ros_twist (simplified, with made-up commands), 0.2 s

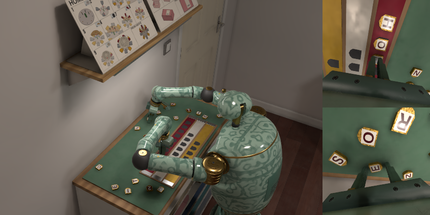R 708 -89 23, 23 14 -96, -52 85 0, 51. L 462 117 37, 0 0 -100, 100 10 0, 8. Base. Camera -317 1269 1407, 45 -65 -61, -81 -59 3

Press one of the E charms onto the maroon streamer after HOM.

right_twist: {linear: {x: 0.000, y: 0.000, z: 0.000}, angular: {x: 0.00, y: 0.00, z: 0.00}}
right_gripper: {position: 0.051}
left_twist: {linear: {x: 0.002, y: 0.000, z: 0.000}, angular: {x: 0.00, y: 0.00, z: 0.00}}
left_gripper: {position: 0.009}
cmd_vel: {linear: {x: 0.000, y: 0.000}, angular: {z: 0.00}}
